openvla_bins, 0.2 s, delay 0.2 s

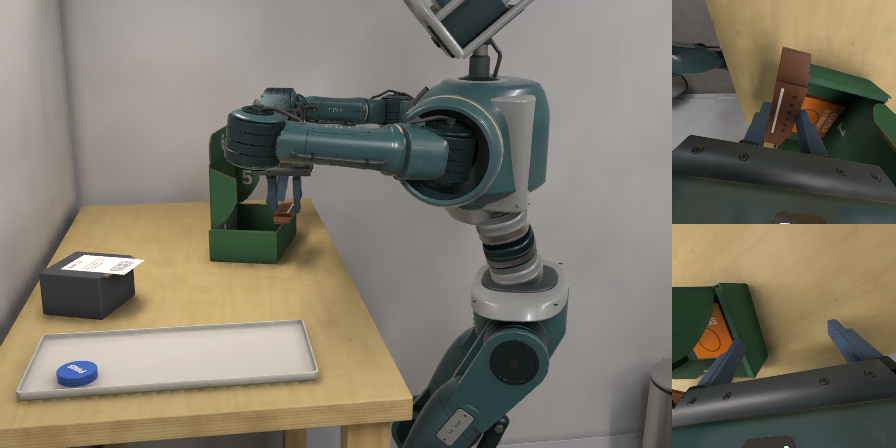R -137 -61 1833, -17 98 11, 11 -9 99, 110. L -99 -36 1585, 3 90 44, -99 -3 11, 34. Base. Camera 512, 0 -96 -27

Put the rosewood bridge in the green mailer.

128 128 128 128 128 128 255 107 141 150 127 129 128 66 128 128 128
